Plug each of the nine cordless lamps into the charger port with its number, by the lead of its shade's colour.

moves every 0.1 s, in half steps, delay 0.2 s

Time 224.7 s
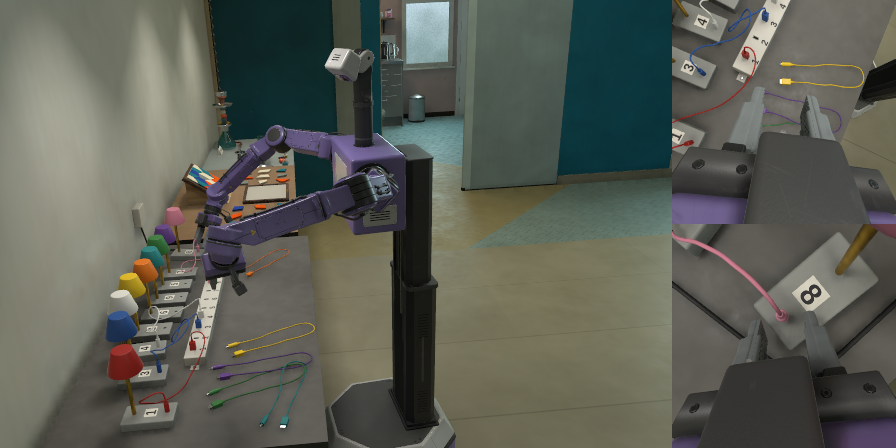C522 R353728783467583454418500557041e436632812 L419669579477575562593498537040e504617586

R540388548499490498500 L499564509500460519500
R536384543499486496500 L487574511494456508500
R533384535499478496500 L482576510493456498500
R527384524496470495500 L482572508493456492500
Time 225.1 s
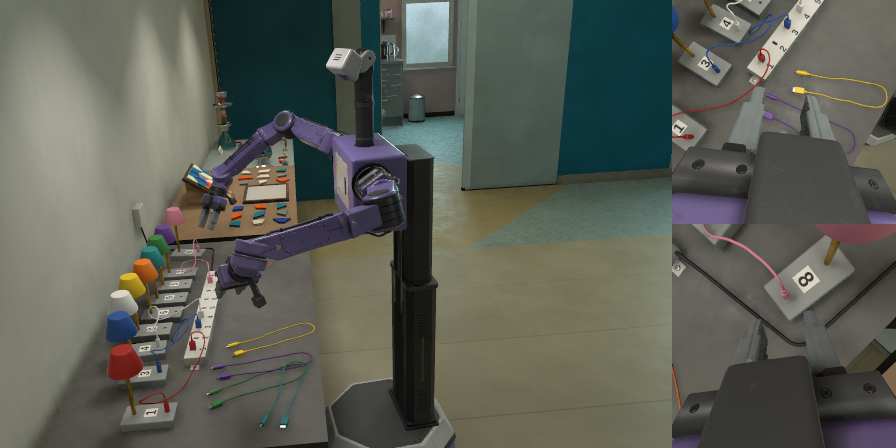C522 R359711791469583453416500554041e443620819 L421677580456570556584509554040e520626581

R525388512496462495500 L485570505494454487500
R525392510494458496500 L487564505494454487500
R530396513492456496500 L489562504494454487500
R540402531491454499500 L490558501495454487500
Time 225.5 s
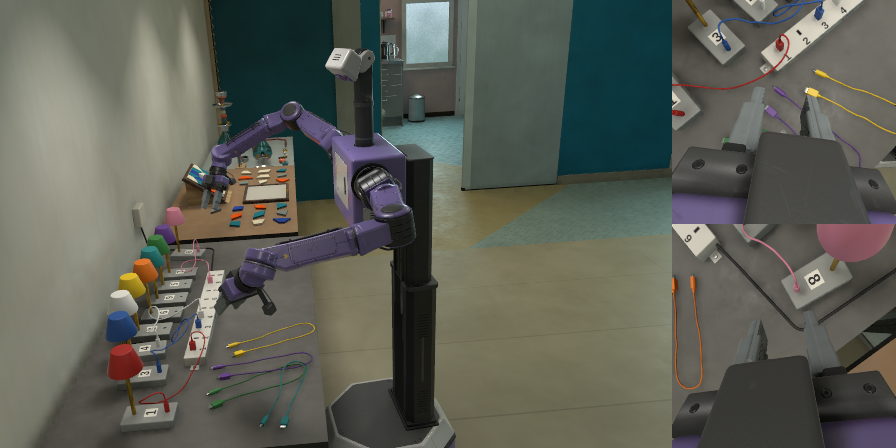C522 R363692795480582447408503540041e450612824 L418689581447574541568508573040e527636581

R552410546489454499500 L492556501496454489500
R551420550489456499500 L493552498495454491500
R546432541491460499500 L495550498495452493500
R531450527494468500500 L495548493496452495500
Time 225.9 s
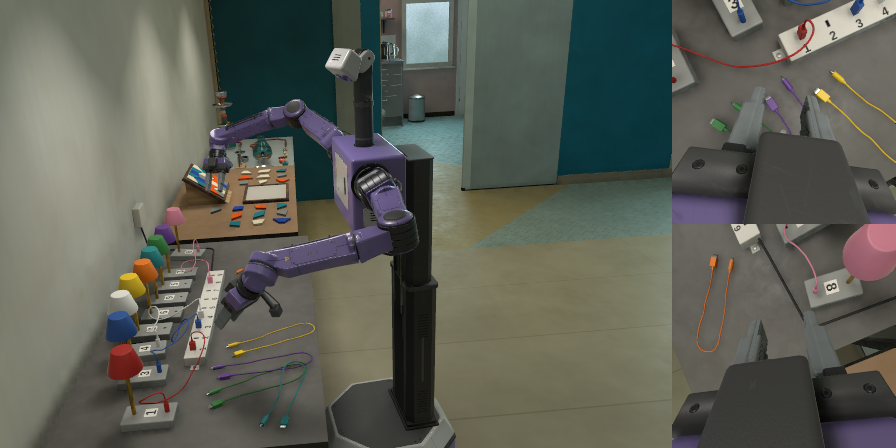C522 R371675801496579439401505513041e454611826 L416700581444579523544506590040e529640581

R520466514496476499500 L497550491497452497500
R508482506496486499500 L496552489496452501500
L497554491498452505500
L495556493501454510500e472470497
